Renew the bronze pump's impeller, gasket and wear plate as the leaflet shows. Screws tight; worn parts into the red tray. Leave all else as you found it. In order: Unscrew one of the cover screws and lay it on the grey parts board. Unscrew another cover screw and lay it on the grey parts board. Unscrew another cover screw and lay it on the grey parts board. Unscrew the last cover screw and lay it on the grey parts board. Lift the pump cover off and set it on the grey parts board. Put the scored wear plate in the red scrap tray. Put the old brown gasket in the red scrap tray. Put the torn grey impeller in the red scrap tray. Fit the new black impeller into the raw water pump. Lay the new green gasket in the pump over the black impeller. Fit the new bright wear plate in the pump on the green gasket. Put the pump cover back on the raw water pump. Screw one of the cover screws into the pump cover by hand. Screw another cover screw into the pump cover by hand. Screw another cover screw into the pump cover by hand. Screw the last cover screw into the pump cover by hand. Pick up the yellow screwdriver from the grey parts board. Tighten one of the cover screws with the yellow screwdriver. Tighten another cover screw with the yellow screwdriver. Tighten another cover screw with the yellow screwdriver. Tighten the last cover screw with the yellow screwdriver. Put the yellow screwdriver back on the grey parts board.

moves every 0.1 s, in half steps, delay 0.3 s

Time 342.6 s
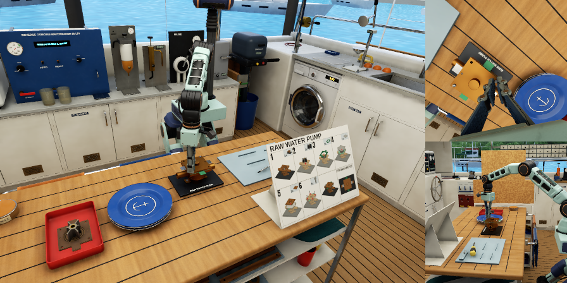C529 R483654474500600500464500407008e491562558

R502508500502612500500
R502508500500578500500
R502508500500552500500
R502508500500542500500
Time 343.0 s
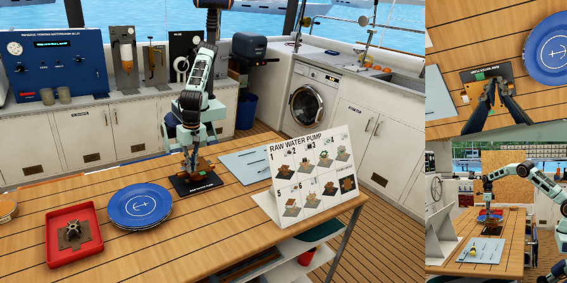C529 R483654474500600500406500467008e496564558

R502508500502542500500
R500510502502542500500e528516496
R500510500500536500500e548524495
R500510500500520500500e538520496
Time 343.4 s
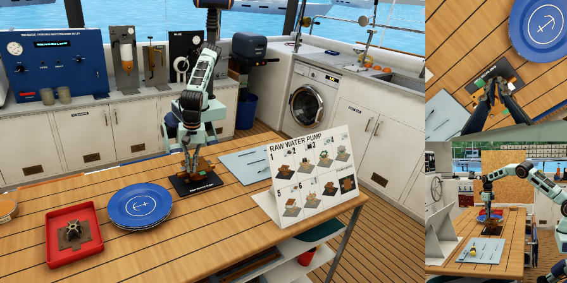C529 R483654474500600500400500500008e498564558

hold
hold
R500510500500502500510
R500510500500502500505
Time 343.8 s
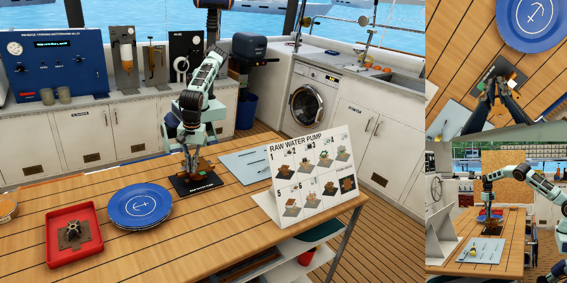C529 R484654474500600500401500515008e504567557

hold
R502510500502502500500
R502510500502498500500
R502510500500462500500
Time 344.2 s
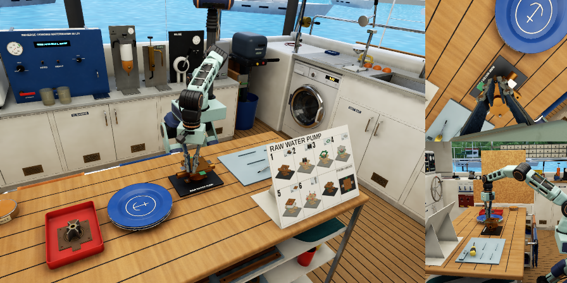C529 R483654474500600499401500516012e504567558

R502508500500416500500
R502508500500388500500
R500506500500382500500
R498506500500382500500
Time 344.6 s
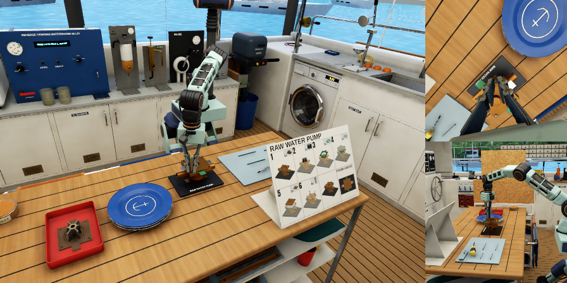C529 R484654474500600500401500486012e503567558

R498506500500380500500
R498506500500378500500
R500506500500382500500
R500506500500380498500
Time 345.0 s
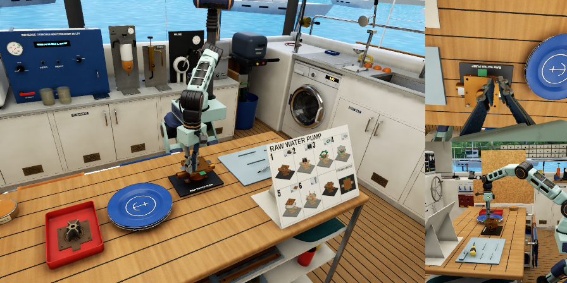C529 R484654474500600500449500414013e498564558

R500506500500382498500
R498506498500380500500
R500506498498380500500
R500504498500382500500
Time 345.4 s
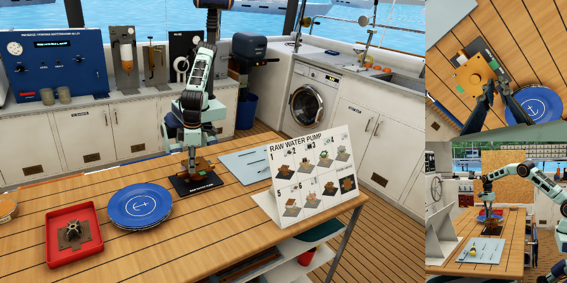C529 R484654474500600500534500406013e492563558

R500504498500380500500
R498504498500382500500
R498504500500382500500
R500504500500382498500
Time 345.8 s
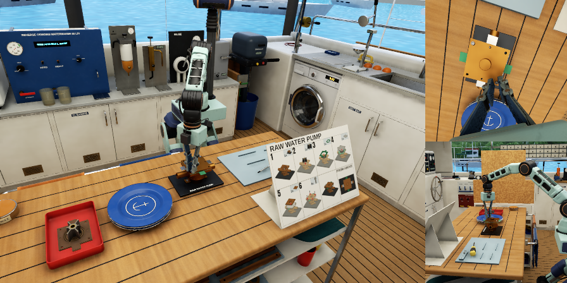C529 R484654474500600500595500468013e487562558

R500504500500380500500
R500504500500382500500
R498504500498382500500
R496504500498382500500
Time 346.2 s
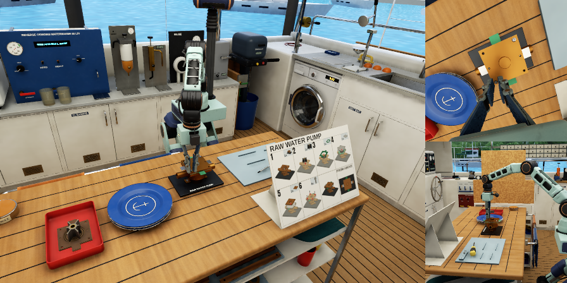C529 R484654474500600500585500553013e481562558

R498504500500382500500
R498504498500380500500
R498504498498382500500
R498504498498380500500
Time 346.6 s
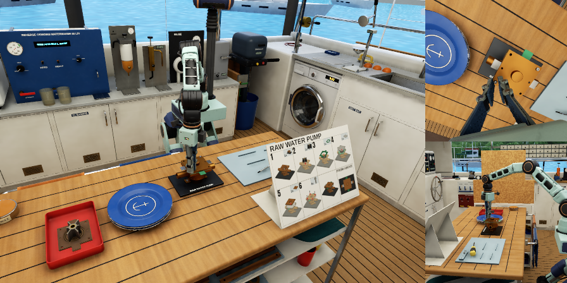C529 R484654474500600500512500599013e476562558

R500504498498380500500
R500504498498380500500
R500506498500384500500
R498508498500408500500
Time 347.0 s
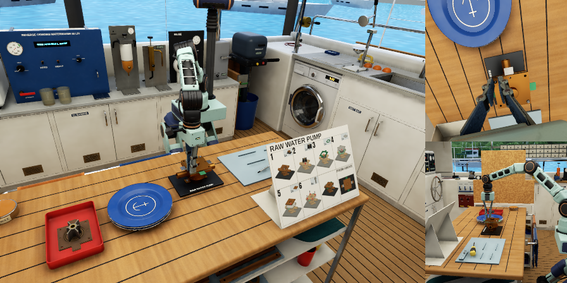C529 R484654474500600500430500572013e471564558

R498508498500440500500
R500508498500458500500
R500510498500462500500
R500510498500462498500e480508499
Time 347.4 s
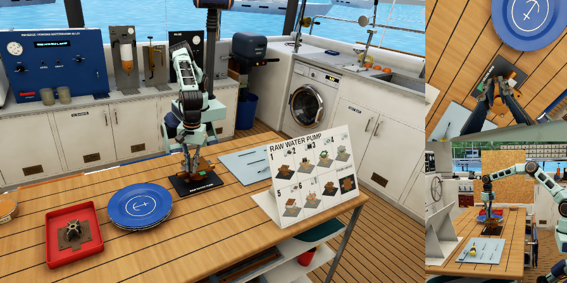C529 R483654474500600500401500512013e467565558

R500512500500462498500e456524495
R500510500500474500500e454528495
R500510498e472518498
Re490506499
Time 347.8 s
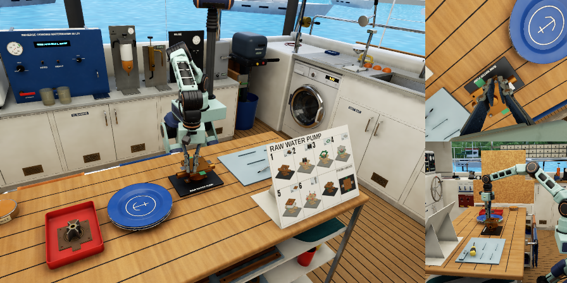C529 R484655474500600500401500483012e462568557

hold
R500510498500500500494
R500510498500500500494
R500510498500500500494
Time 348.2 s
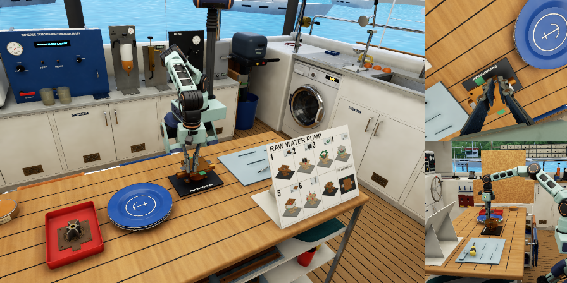C529 R484655474500600500402500478013e459570556

R500510500500502500490
hold
hold
hold
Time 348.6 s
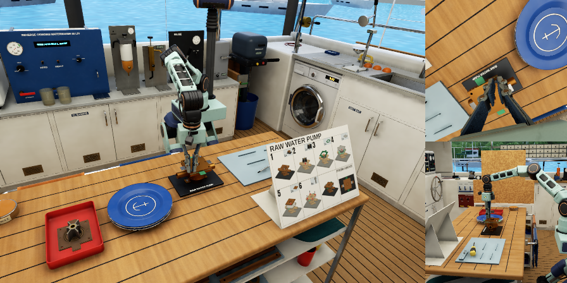C529 R484655474500600500403500478008e459570556

R498510498500536500500
R500510498500584500500
R498510498500612500500
R498510498500620500500
R498510498500624500500
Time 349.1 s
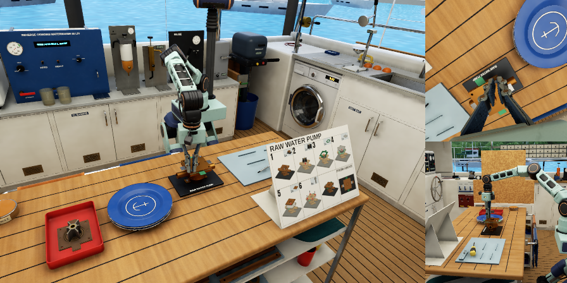C529 R484655474500600500400500496008e461569557

R498510498500622500500
R498510500500622500500
R496510500502622500500
R496510500502622500500
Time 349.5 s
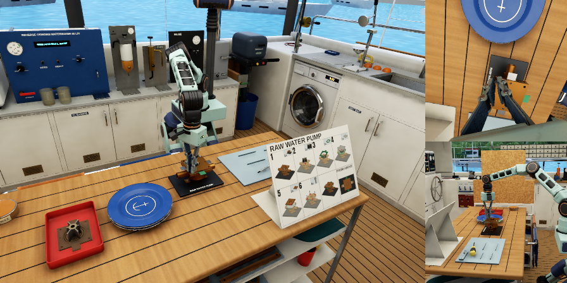C529 R484655474500600500433500574008e466565557

R496510500502622500500
R496510502502624500500
R496510502502624500500e520494503
R496510502502624500500e520496503
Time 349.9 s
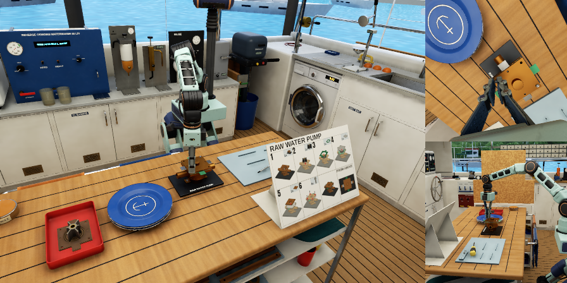C529 R484655473500600500514500599008e472564558

R498510504502622500500e522496503
R498510504502622500500
R498510504502624500500
R498512504502622500500
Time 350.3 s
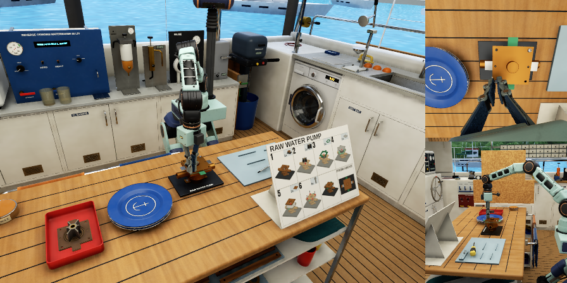C529 R484655473501600500586499551008e476562558

R500512504502622500500
R500512504502624498500
R500512504502622498500
R502512504502622498500
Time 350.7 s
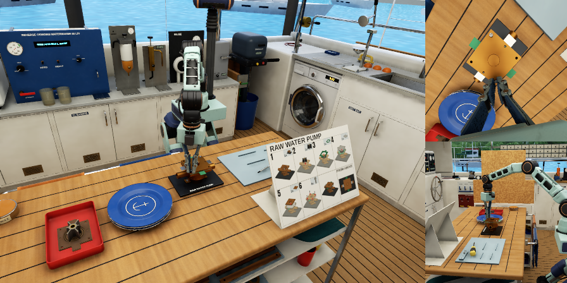C529 R483654473500600499594500465008e482562558

R502512504502620500500
R502512504504624500500
R502512502502624498500
R502512502502622500500
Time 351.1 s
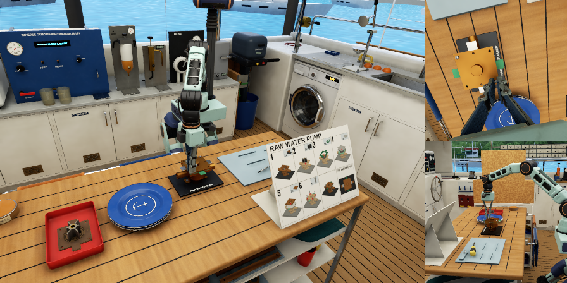C529 R483654473500600499532499405008e488562559

R504512502502620500500
R502512502500624500500
R502512502500622500500
R502512500502598500500e516508499
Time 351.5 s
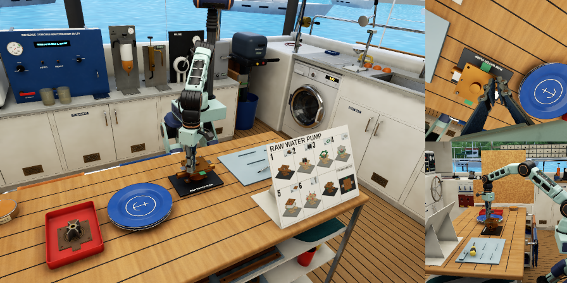C529 R483654474500600500447500415008e493563558

R502512500500566500500
R502512500500550500500
R502512500500544498500
R502512500500542498500
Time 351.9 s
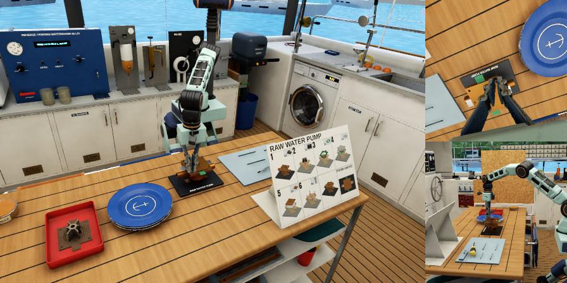C529 R483654474500600500403500476008e497564558

R500514500502542500500e538520494
R500514500502530500500e546526493
R500514500500514500500e528514498
hold
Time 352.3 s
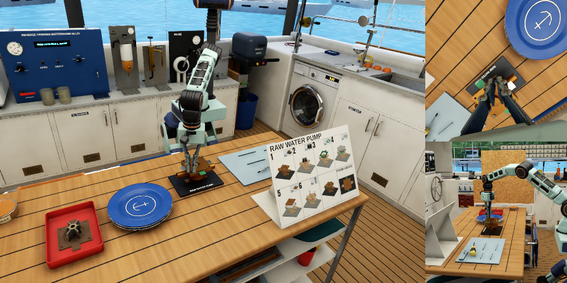C529 R483654474500600500400500507008e501566557

hold
R500514500500502500510
R500514500500502500505
hold
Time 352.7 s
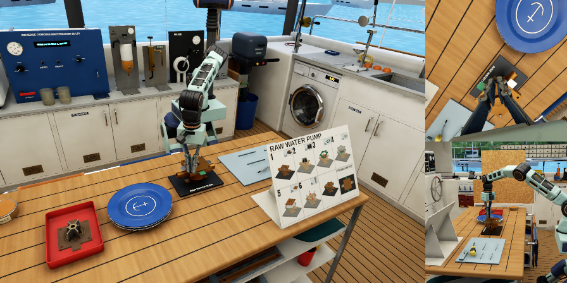C529 R484654474500600500401500516008e504567557

R502514500
hold
R502512500500466500500
R502510500500418500500
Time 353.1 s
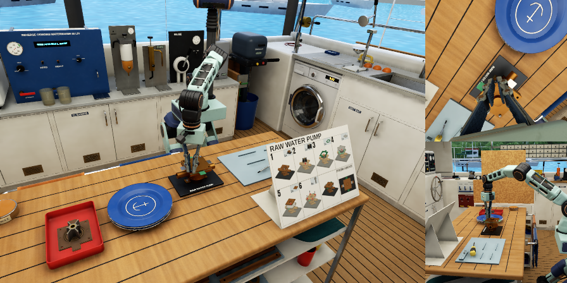C529 R483654474500600500401500516012e504567557

R502508500500390500500
R500506500500382500500
R500506498500382500500
R498506498500380500500
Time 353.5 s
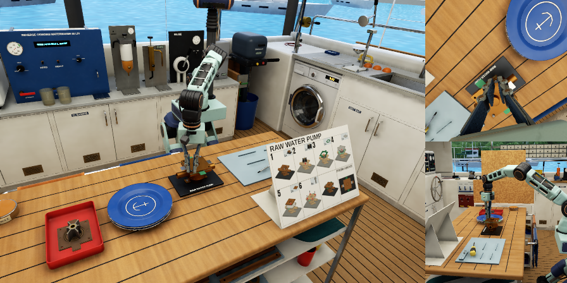C529 R484654474500600500403500477012e501566558

R500506498498380500500
R502506500498380500500
R500506500500382500500
R500506498500380500500
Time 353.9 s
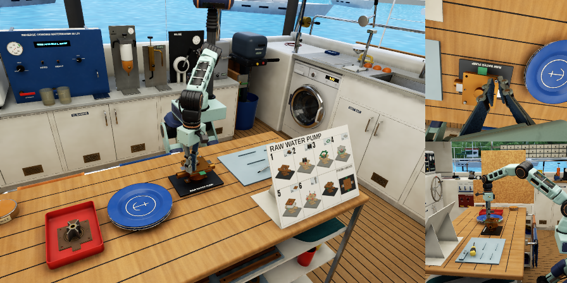C529 R483654474500600500457500410013e496564558

R500504498500380500500
R500504498500382500500
R500504498500382498500
R500504500500382498500
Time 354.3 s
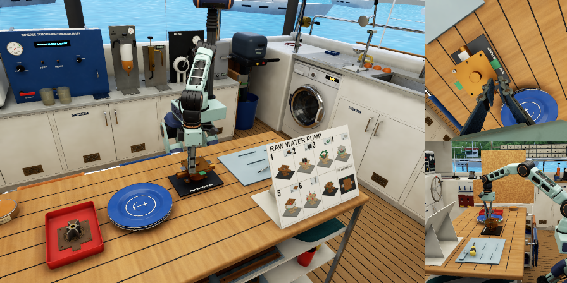C529 R484654474500600500543500410013e491562558

R500504502500380500500
R500504498498382500500
R500504498500384498500
R500504500500380500500
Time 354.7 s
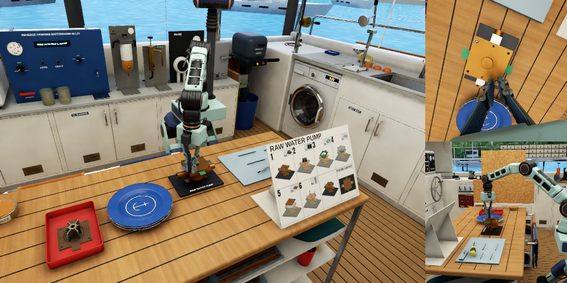C529 R483654474500600500597500477013e485562558

R500504498498380500500
R498504500498382500500
R496504500500382500500
R498504500500382502500
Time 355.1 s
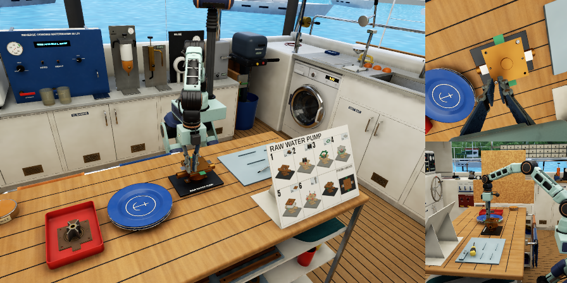C529 R484654474500600500579500561013e480562558

R498504498498382500500
R498504498498382500500
R498504498500380500500
R500504498500382500500
